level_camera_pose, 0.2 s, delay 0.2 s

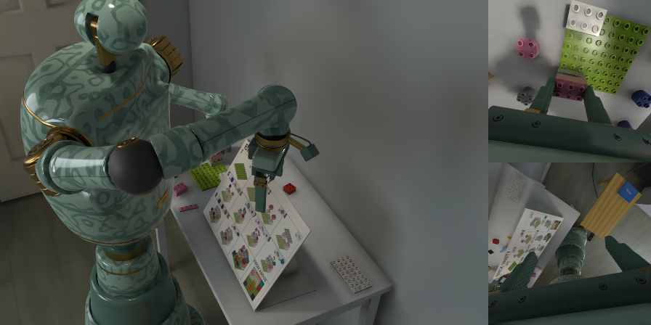R 66 790 877, 0 100 0, -33 0 -94, 110. L -85 1247 1569, -1 100 1, -89 0 -47, 46. Base. Camera 1302, 1 63 77, 100 -2 0
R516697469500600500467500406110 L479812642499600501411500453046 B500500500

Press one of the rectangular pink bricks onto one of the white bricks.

R517697469 L479815642499600501411500454036
